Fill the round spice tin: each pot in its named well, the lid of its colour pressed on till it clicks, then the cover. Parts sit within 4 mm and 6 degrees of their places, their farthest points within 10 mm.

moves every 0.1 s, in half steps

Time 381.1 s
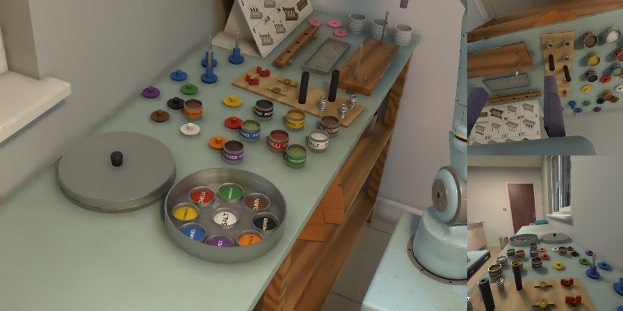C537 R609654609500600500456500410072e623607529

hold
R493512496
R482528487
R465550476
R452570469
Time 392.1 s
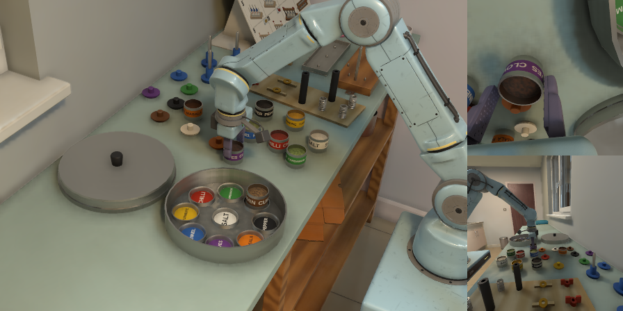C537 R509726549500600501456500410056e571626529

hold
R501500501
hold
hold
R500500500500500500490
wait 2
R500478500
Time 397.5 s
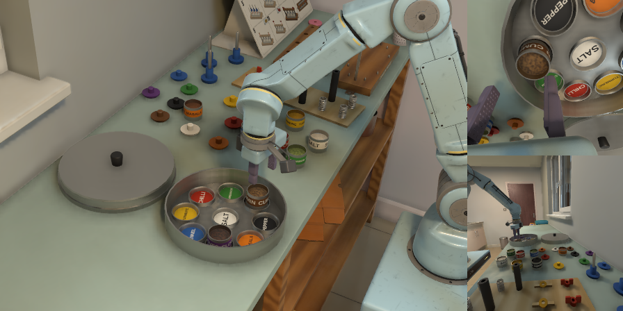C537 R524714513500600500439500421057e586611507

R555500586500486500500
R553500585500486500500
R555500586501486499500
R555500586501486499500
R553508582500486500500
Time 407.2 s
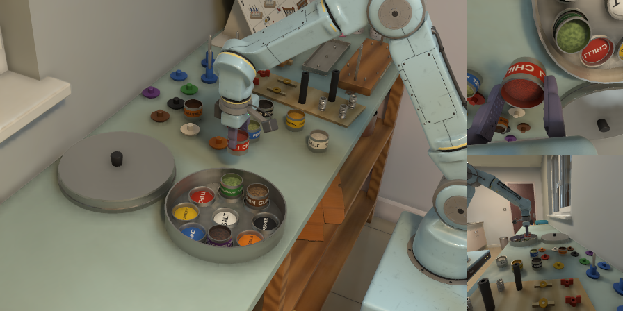C537 R509708532501600500455501410046e580616519

R425502413
R427506418
R432510423
R454524447
R475532472
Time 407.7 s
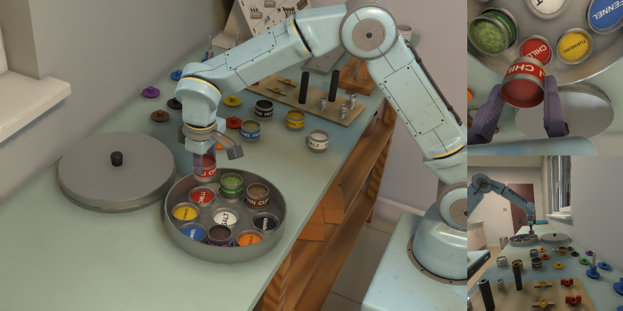C537 R493712513501600500455501410046e566623512

R492522491
R499506499
hold
hold
R501522501
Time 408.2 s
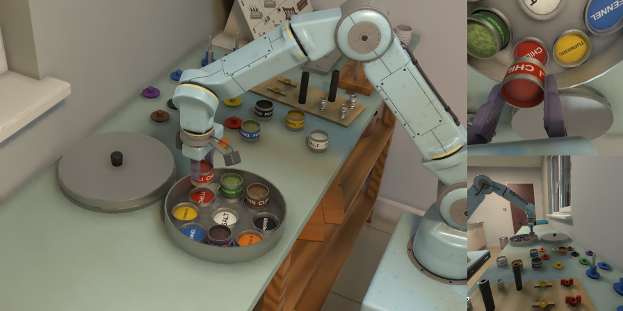C537 R492714512500600500455500410046e564625512

R503542503
R501548501
R501538501
R500530500
R500520500
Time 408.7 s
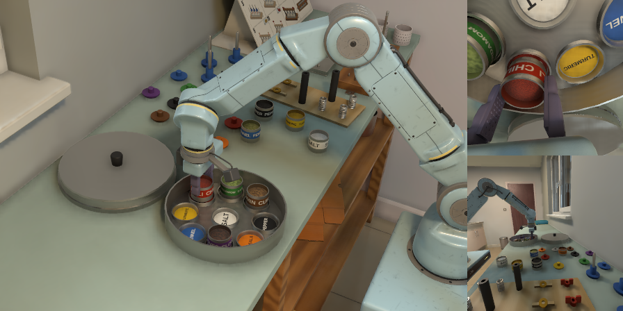C537 R492725513500600500455500410046e560629513

R501510499
R500506500500500500510
R500502500500500500506
R499500499
hold
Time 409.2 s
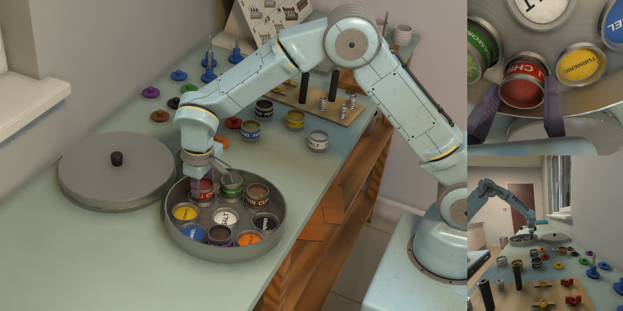C537 R492726512500600500455500410053e560629513

hold
hold
R500480500
R503458503
R513442527
R524444555
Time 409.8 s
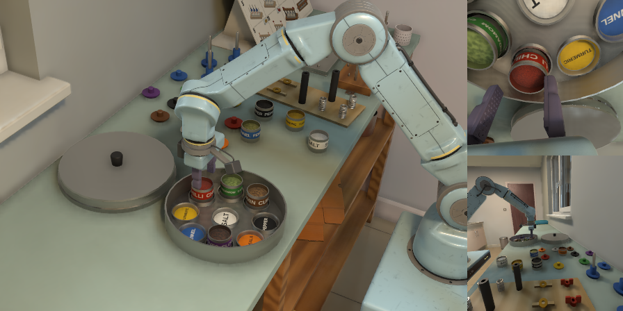C537 R493718514500600500455500410053e563626513

R535464578e541478536
R541486589500500500504e535486544
R543498595
R545500596
R543500595
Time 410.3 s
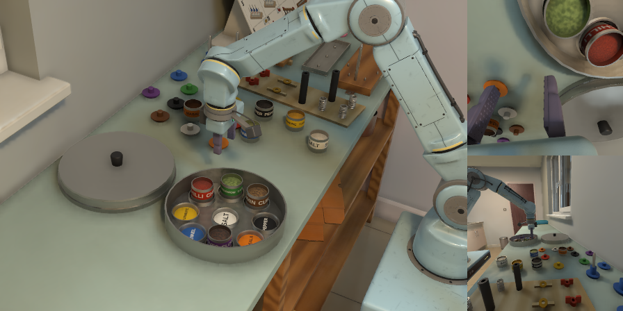C537 R504714538500600500455500410057e573622523

R545502599
R546500598
R545500596
R541508592
R538516584
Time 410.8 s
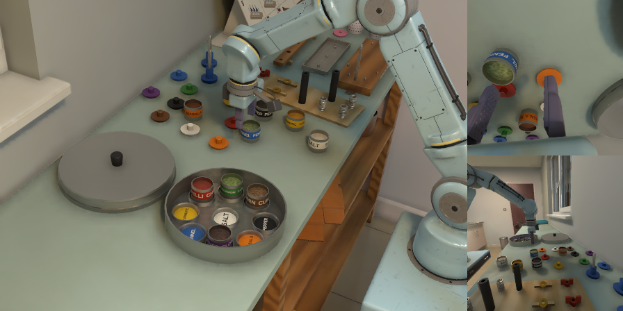C537 R516714565500600500455500410057e579622534

R527526555
R513530527
R503522508
hold
hold
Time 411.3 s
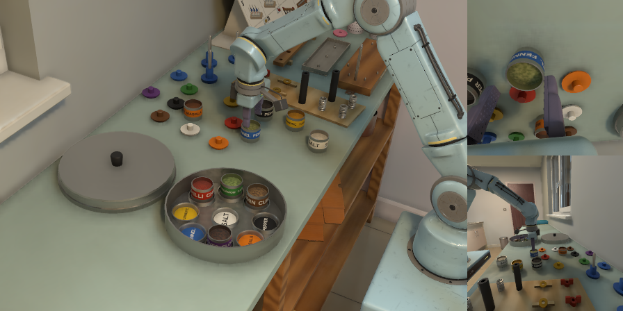C537 R519720573500600500455500410057e580625539

R500500500
R500504500
R500520500
R499536499
R500536500
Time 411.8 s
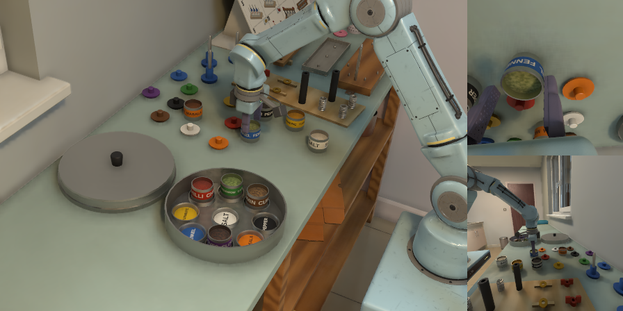C537 R519725573500600500455500410057e578626540

R500524503500500500484
R501510504
R501504504
hold
hold
hold
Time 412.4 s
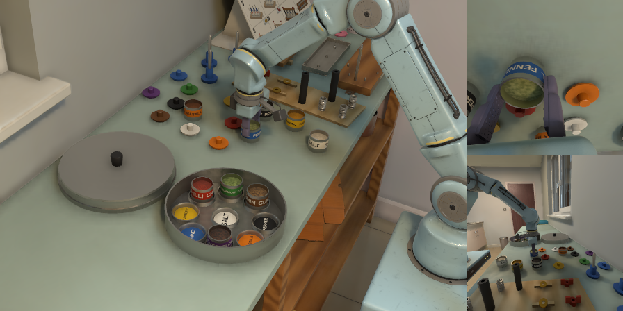C537 R520727573500600500455500410047e577628541

R500478500500500500490
R500454497
R496428487500496500500
R490418470500492500500
R480436441500490500500
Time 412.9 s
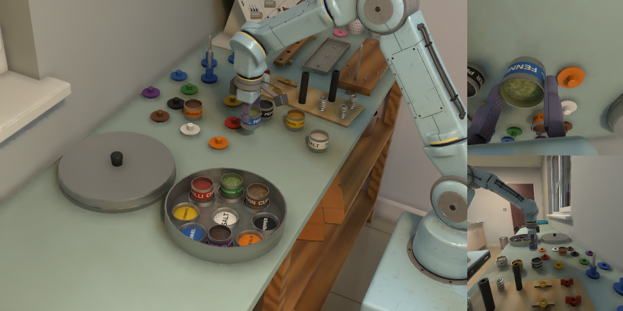C537 R519713570500600500458500409047e581622536

R472462415500490500500
R468486402500490500500
R468496399500490500500
R466500398500490500500e487496467
R466500401500490500500
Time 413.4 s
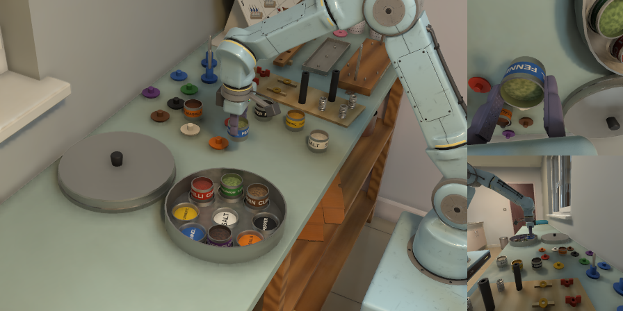C537 R510709545500600501467501406047e580618525

R468500399500488500500
R466500401500488500500
R466500401500490500500
R466500398499490501500
R468500399499490501500
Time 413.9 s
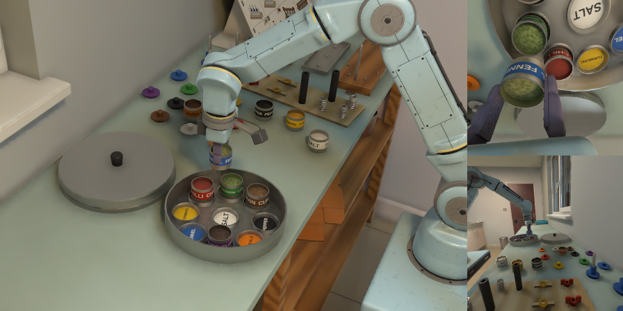C537 R502708517500600501477500403047e574619515

R466500401499488499500
R466500401500488500500
R466500401500490500500
R469504404500490500500
R471514411500490500500
